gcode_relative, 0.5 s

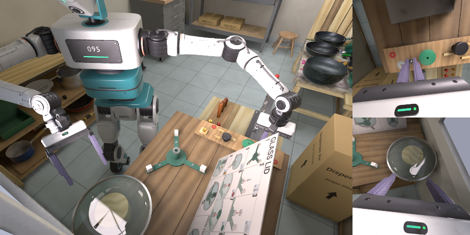R 517 32 120, 41 38 -83, 68 -74 0, 110. L 319 709 34, 0 -1 -100, -46 -89 1, 13. Base. Camera 834 355 716, -70 -4 -71, -5 100 0

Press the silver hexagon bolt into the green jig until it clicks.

T2 G91 G1 X-0.4 Y-1.7 Z17.1 A0.0 B0.0 C0.0 S0.0
